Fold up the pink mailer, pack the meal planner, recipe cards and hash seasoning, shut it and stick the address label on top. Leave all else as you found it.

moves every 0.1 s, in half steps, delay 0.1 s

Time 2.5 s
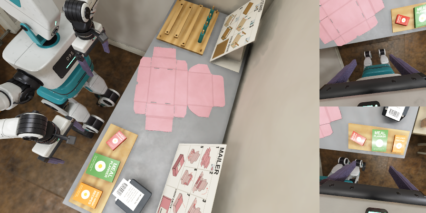C567 R424691285500600500459500409128e350636283 L444676373500600500459500409128e455623446

hold
R500494500 L500494500
R500482500e500482500 L500482500e500482500
R500466500e500464500 L500466500e500464500
R500454500e500456500 L500454500e500456500
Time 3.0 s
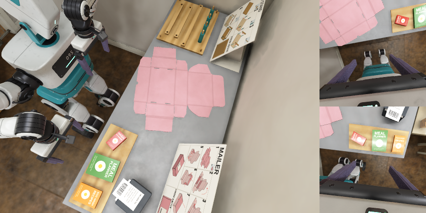C567 R424688285500600500459500409128e350634283 L444672373500600500459500409128e455621446

R500448500e501454502 L500448500e499456498
R500450500e501454502 L500450500e499456498
R500456500e500458500 L500458500e500458500
R500462500e500460500 L500462500e500460500
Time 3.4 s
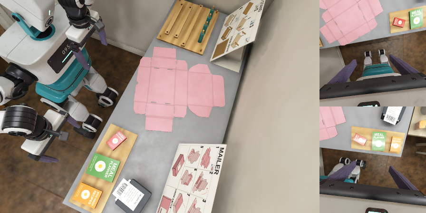C567 R424677285500600500459500409128e350624283 L444661373500600500459500409128e454611445

R500470500e499464498 L500470500e501462502
Re498476497 L500484500e502474503
R500498500
hold
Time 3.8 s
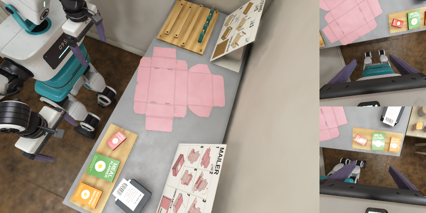C567 R424672285500600500459500409128e350616283 L444656373500600500459500409128e455604446

hold
hold
hold
B507500505
B521500514
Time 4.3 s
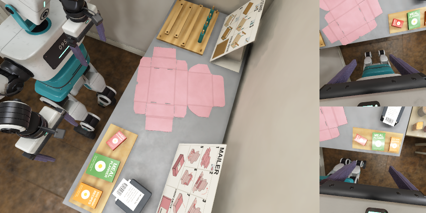C567 R424672285500600500459500409128e350616283 L444656373500600500459500409128e455604446

B534501522
B537501524
B530500520
B515500510
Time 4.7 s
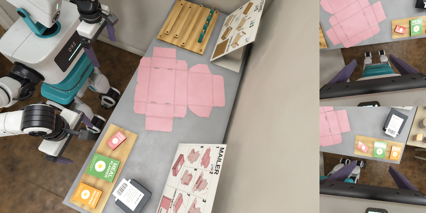C567 R443673283500600500464500407128e368616277 L458657372500600500464500407128e463604446

hold
hold
hold
hold
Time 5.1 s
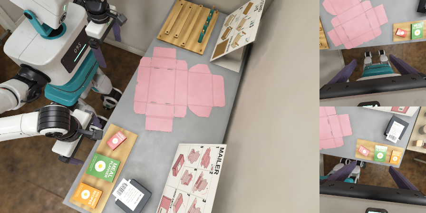C567 R447672283500600500466500406128e374616275 L461656372500600500466500406128e466604446

hold
hold
hold
R499500498
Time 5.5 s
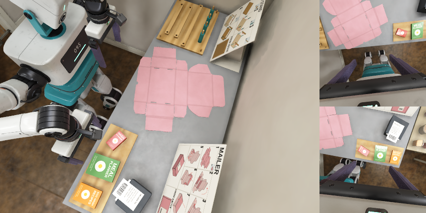C567 R447672283500600500466500406128e374616275 L461656372500600500466500406128e466604446

R496500495500502500500
R494500492502504499500
R489500488500506497500
R485500483500510497500e477504499
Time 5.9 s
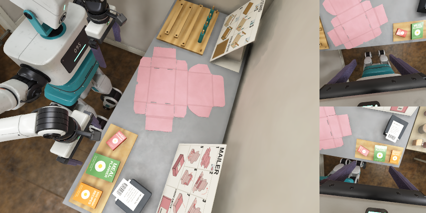C567 R447672282500600501465501406128e373617275 L461656372500600500466500406128e466604446

R480502480502512496500e473504500
R478502477502512496500e469510498
R477504475505514496500e466516495
R474508474506516495500e464520494
